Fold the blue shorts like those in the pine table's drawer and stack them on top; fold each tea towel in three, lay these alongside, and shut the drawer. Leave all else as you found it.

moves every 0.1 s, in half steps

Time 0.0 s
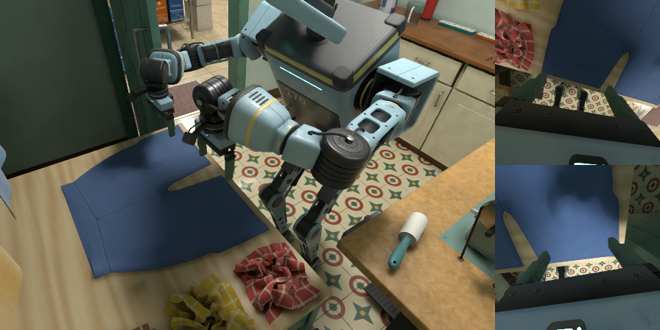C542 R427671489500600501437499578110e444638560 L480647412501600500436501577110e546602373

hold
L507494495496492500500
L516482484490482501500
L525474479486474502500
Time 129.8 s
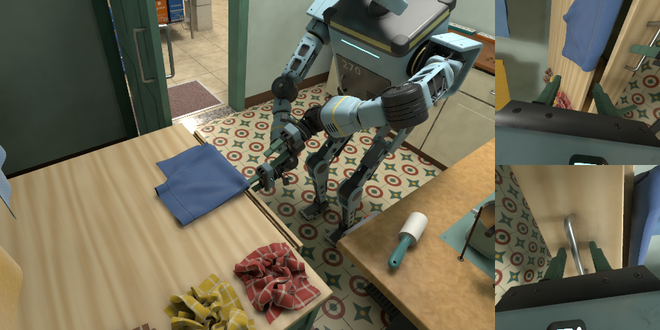C542 R500725464420521444483402488044e541666555 L520675451427547450538588527060e600604430

hold
R500500500500500500460
R500500500500500500460
R500500500500500500466
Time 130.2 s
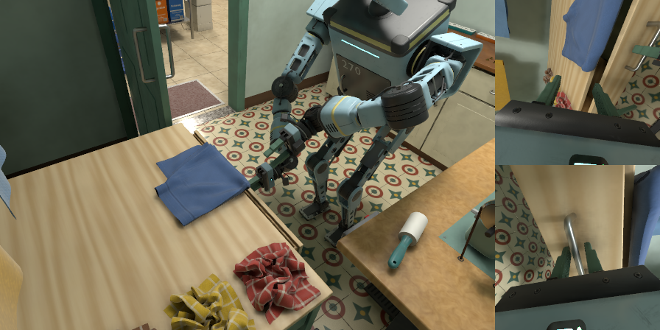C542 R500725464420521444483402488020e541666555 L520675451427547450538588527060e600604430

R500500500
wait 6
R500496500
hold
hold
hold
R507496505
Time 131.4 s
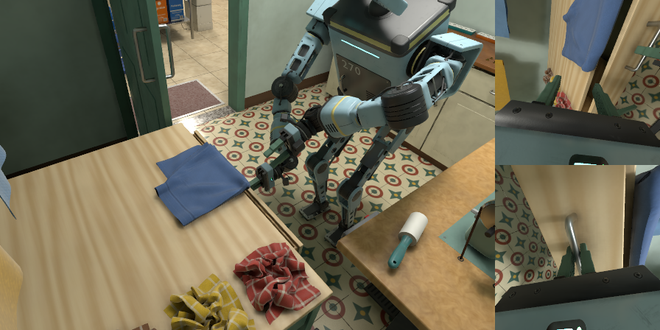C542 R500726464420521444483402488012e541666555 L520675451427547450539588527060e600604430

R517496510
R524496515
R530496520
R539496525
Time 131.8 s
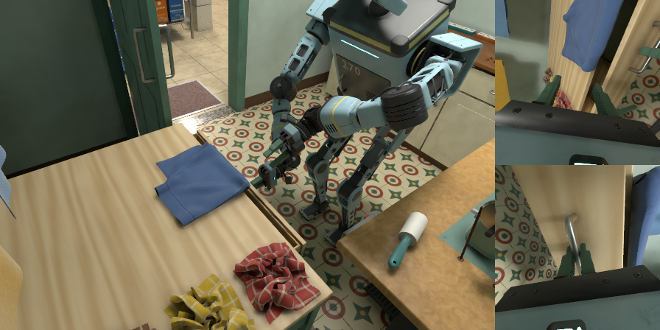C542 R503726466420521444483402488012e540667558 L520675450427547450539588527060e600604430

R547496530
R552496534
R552496534
R552496534
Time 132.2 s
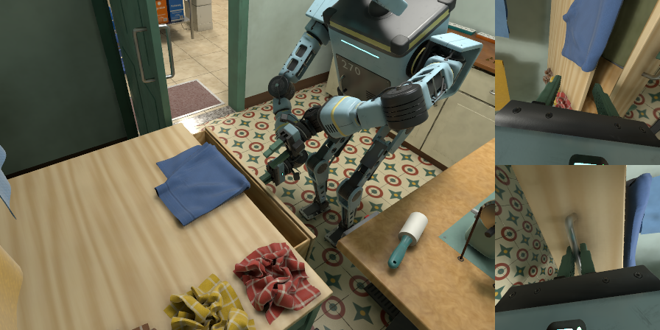C542 R511726472420521444483402488012e539670563 L520675451427547450539588527060e600604430

R553496532
R554496534
R554494534
R555494532
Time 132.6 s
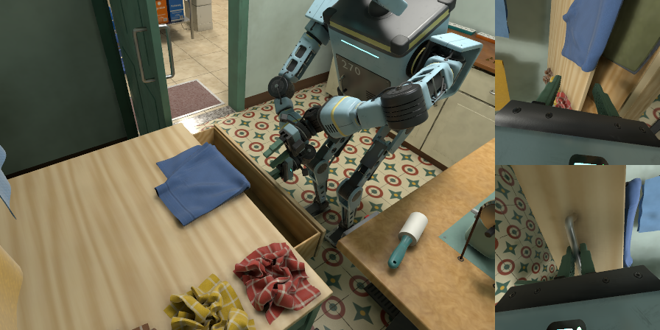C542 R522726479420521444483402488012e539672569 L520675451427547450539588527060e600604430

R553494532
R555494532
R557494533
R555494532
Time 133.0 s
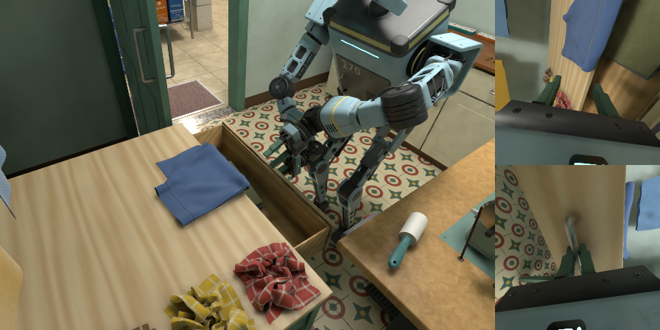C542 R530726485420521444483402488012e541675573 L520675451427547450539588527060e600604430

R557494533
R557494533
R557494533
R557494533
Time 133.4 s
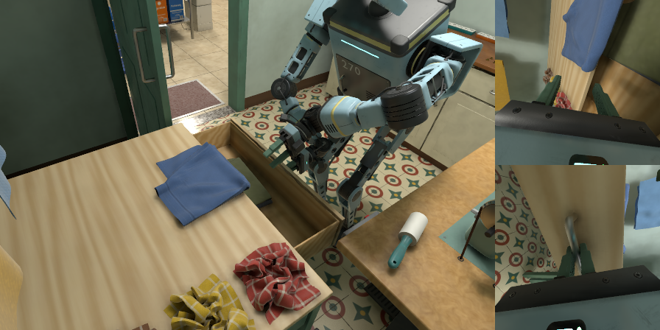C542 R539726491420521444483402488012e544678577 L520675451427547450539588527060e600604430

R557494533
R557494533
R559494533
R559494533
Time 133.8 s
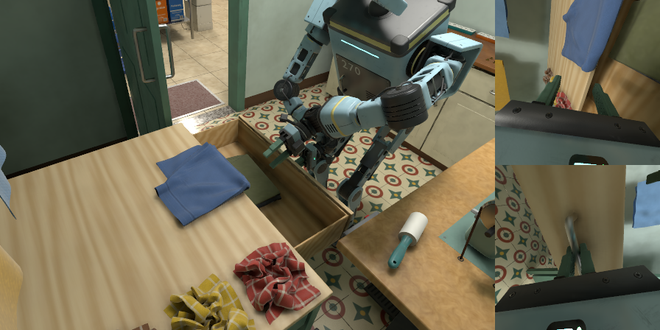C542 R549726498420521444483402488012e547681580 L520675451427547450539588527060e600604430

R559494533
R559494533
R555494530
R540494521
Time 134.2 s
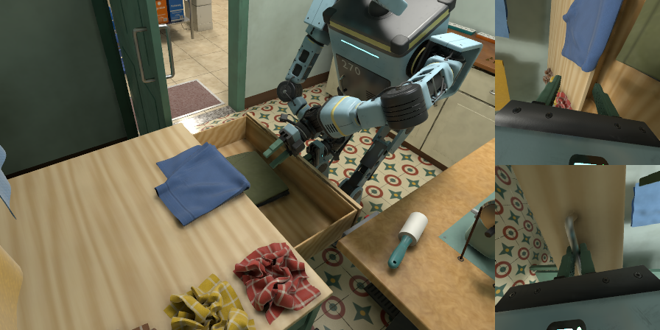C542 R556726503420521444483402488012e551683584 L520675451427547450539588527060e600604430

R525494509
hold
hold
R516494504
R519494506
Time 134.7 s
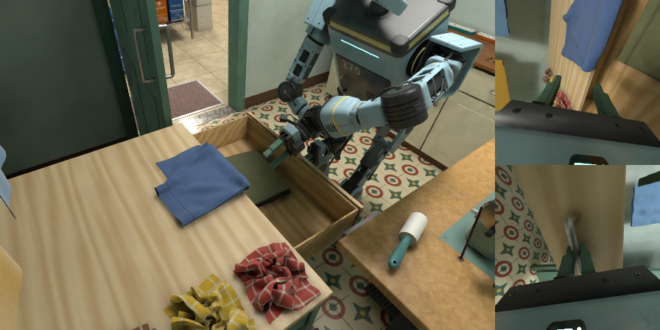C542 R558726504420521444483402488012e552683584 L520675451427547450539588527060e600604430

R523494509
R525494509
R525494509
R525494509
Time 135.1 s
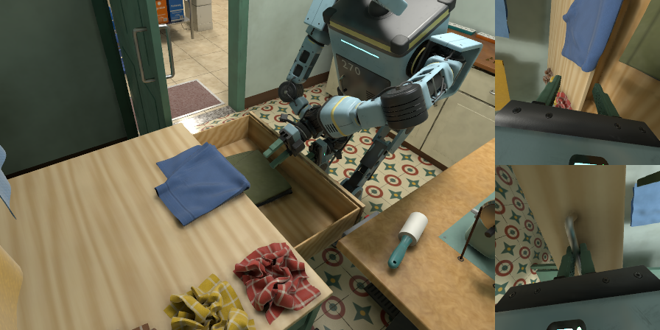C542 R560726505419521444483402488012e553684585 L520675451427547450539588527060e600604430

R525494509
R527494509
R527494509
R525494509
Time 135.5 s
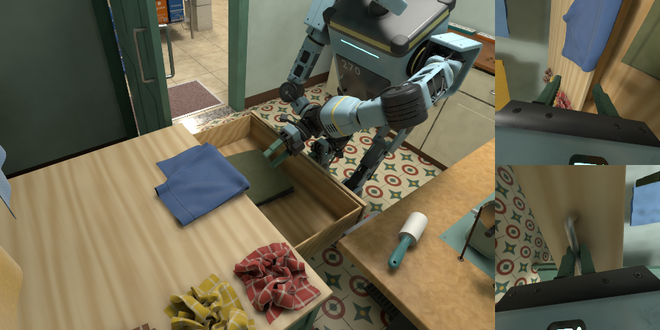C542 R562726507419521444483402488012e554684585 L520675451427547450539588527060e600604430

R525494509
R525494509
R527494511
R527494511
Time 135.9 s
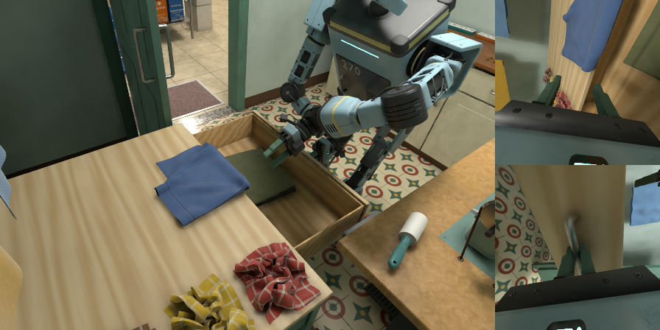C542 R564726508419521444483402488012e555685586 L520675451427547450539588527060e600604430

R525494509
R525494509
R525494509
R525494509
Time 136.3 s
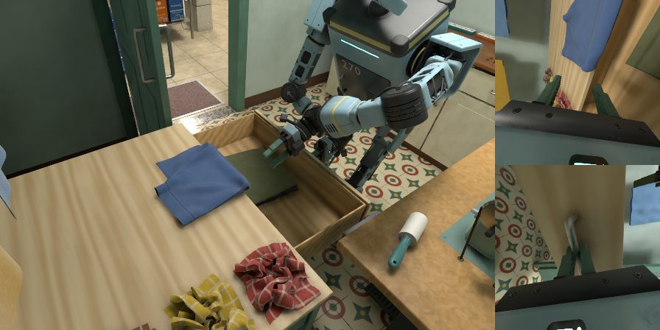C542 R566726510419521444483402488012e556685587 L520675451427547450539588527060e600604430

R525494509
R527494509
R527494509
R525494509
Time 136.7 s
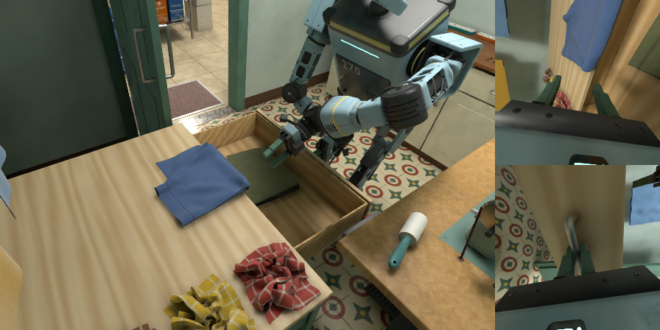C542 R568726511419520444483402488012e558686587 L520675451427547450539588527060e600604430

R525494509
R525494509
R525494509
R525494509
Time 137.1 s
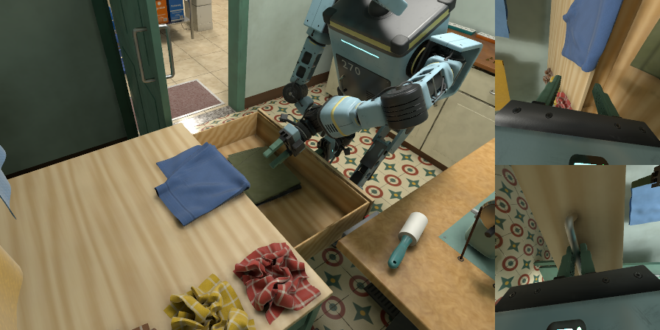C542 R570726512419520444483402488012e559686588 L520675451427547450539588527060e600604430

R525494509
hold
hold
hold
R502500500500500500500
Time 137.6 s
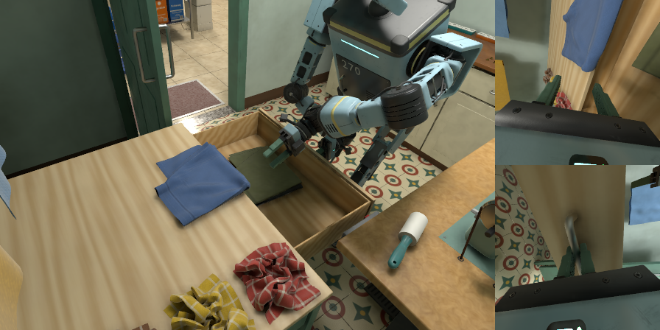C542 R571726513419520444483402488012e559687588 L520675451427547450539588527060e600604430

hold
hold
hold
R502500500500500500532
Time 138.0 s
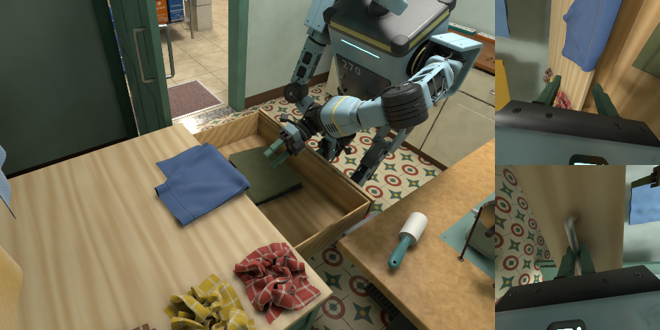C542 R571726513419520444483402488013e559687588 L520675451427547450539588527060e600604430

R508496501
R514494504e513504508
R512496503e513504510
hold
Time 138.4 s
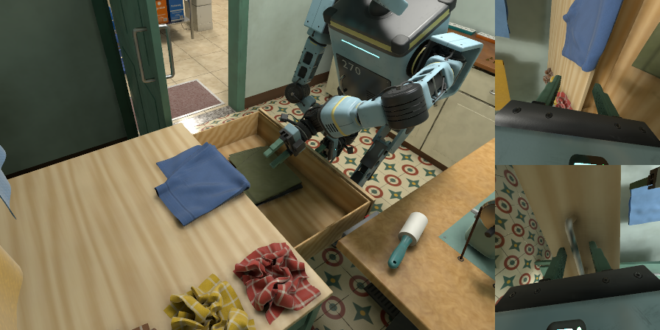C542 R573725514419520444483402488044e561687590 L520675451427547450538588527060e600604430

hold
Re507504511 L500500500500500500506
R509498507498500498500e520506522
R522496515e529508531
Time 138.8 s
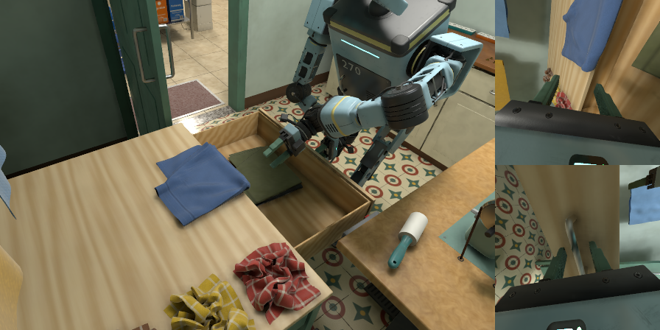C542 R574725514420521444482402489044e563688592 L520675451427547450538588527066e600604430

R528494519e533508532
R528494519e535508532
R528492519e537506532
R526490519e534504534
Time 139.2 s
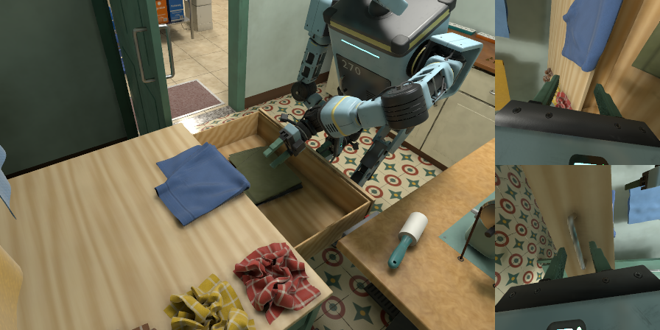C542 R580723519420521444482402489044e570689599 L520675451427547450538588527066e600604430

R510470517e516500534
R488448513498500502500e499496540
R475436511498500504500e488494537
R475434511e479494528
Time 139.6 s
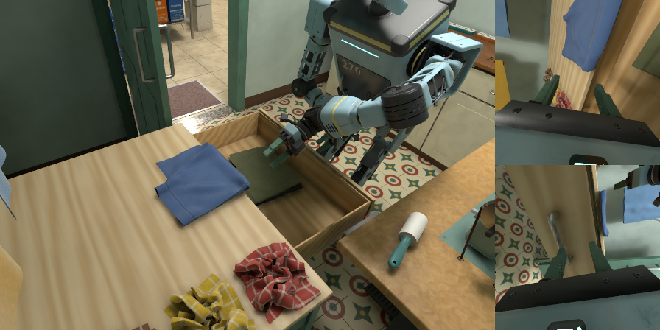C542 R579714521419520444483402489044e571689607 L520675451427547450538588527066e600604430

R475432511498500504500e474494519
R473432511498500504522e472492517
R458438511e463490520
R442444513500500500500e453484523
